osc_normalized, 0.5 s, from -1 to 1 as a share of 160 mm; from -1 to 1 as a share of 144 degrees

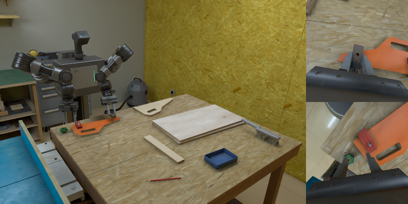R 437 -253 79, 1 0 -100, 56 83 0, 54. L 471 37 67, 63 -13 -77, -20 -98 0, 30. Base. Camera 1880 -760 808, -71 59 -38, 63 78 4

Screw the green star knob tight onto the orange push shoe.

[-0.023, -0.246, -0.110, 0.000, 0.001, -0.114, 0.02, 0.003, 0.001, 0.000, 0.000, 0.000, 0.000, 1.00, 0.000, 0.000, 0.000]
